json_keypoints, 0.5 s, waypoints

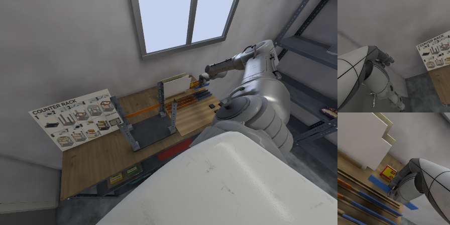R 504 -791 935, 4 -1 -100, 96 -26 4, 0, tips 17 42 134, 25 57 135, 6 57 135, -11 56 131. L 537 440 1434, 0 0 -100, -100 0 0, 104, tips 9 10 133, 25 -112 135, 7 -113 135, -11 -113 131. Base. Head -42 53. Camera 109 -51 1591, 44 -40 -80, -67 -74 0
{"right": {"points": [499.4, -790.2, 1054.7, 494.1, -788.8, 934.4, 513.4, -794.0, 935.1], "thumb": [17.1, 42.0, 134.0], "index": [25.0, 56.6, 135.4], "middle": [6.2, 56.6, 134.5], "ring": [-11.3, 55.6, 131.1]}, "left": {"points": [537.0, 440.0, 1554.0, 474.8, 440.0, 1434.1, 598.5, 440.0, 1433.8], "thumb": [8.8, 9.9, 133.1], "index": [24.9, -112.5, 134.8], "middle": [6.5, -112.6, 135.3], "ring": [-11.3, -113.3, 131.3]}, "base": [0.0, 0.0, 0.000], "head": [-0.732, 0.927]}

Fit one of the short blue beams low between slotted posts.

{"right": {"points": [521.8, -632.3, 1167.4, 510.6, -638.0, 1047.6, 530.0, -633.3, 1047.2], "thumb": [17.1, 56.0, 129.0], "index": [22.9, 49.0, 131.9], "middle": [5.8, 54.3, 133.0], "ring": [-11.4, 52.6, 130.1]}, "left": {"points": [536.9, 440.5, 1554.0, 474.7, 440.4, 1434.1, 598.4, 440.4, 1433.8]}, "base": [0.0, -0.1, 0.000]}
